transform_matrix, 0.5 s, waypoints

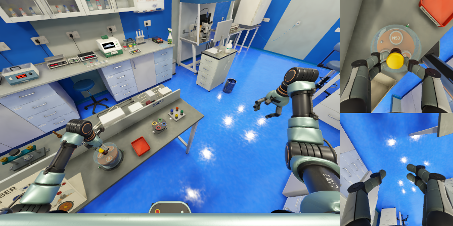R 564 -527 333, 8 -2 -100, 88 46 6, 45, tips 0 -31 146, 12 30 147, -12 31 147. L 421 402 157, 0 1 -100, -34 -94 -1, 28, tips 0 22 145, 12 -23 146, -12 -23 146. Base. Head 0 48. Camera 133 0 808, 67 0 -75, 0 -100 0
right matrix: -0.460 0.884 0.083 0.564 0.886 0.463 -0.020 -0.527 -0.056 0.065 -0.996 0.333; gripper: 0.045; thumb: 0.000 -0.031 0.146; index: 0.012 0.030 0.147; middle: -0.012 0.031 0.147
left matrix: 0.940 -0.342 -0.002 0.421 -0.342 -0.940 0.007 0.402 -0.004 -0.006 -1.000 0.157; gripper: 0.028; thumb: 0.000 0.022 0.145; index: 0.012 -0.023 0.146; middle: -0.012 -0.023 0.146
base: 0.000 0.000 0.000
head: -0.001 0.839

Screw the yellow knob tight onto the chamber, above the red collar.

right matrix: -0.460 0.884 0.084 0.563 0.886 0.463 -0.020 -0.527 -0.056 0.065 -0.996 0.333; middle: -0.012 0.030 0.147
left matrix: 0.933 -0.361 0.002 0.421 -0.361 -0.933 0.004 0.401 0.000 -0.005 -1.000 0.150; gripper: 0.012; thumb: 0.000 -0.007 0.131; index: 0.012 0.002 0.136; middle: -0.012 0.003 0.137
head: 0.002 0.839
